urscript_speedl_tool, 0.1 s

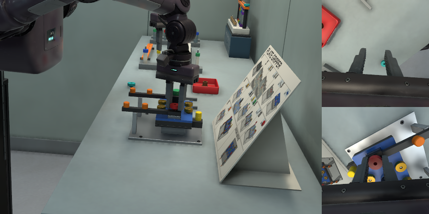R 67 421 1294, 0 100 0, -90 0 44, 26. L 35 343 1728, 0 100 0, -83 0 -56, 36. Base. Camera 525, 2 32 95, 100 -6 0

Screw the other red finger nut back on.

speedl(in_tool([0.003, 0.004, 0.000, -0.02, 0.02, 2.12]), a=5) # right
rq_move(254) # right
speedl(in_tool([0.000, 0.000, 0.000, 0.00, 0.00, 0.00]), a=5) # left
rq_move(171) # left
set_base([0.000, 0.000, 0.00])
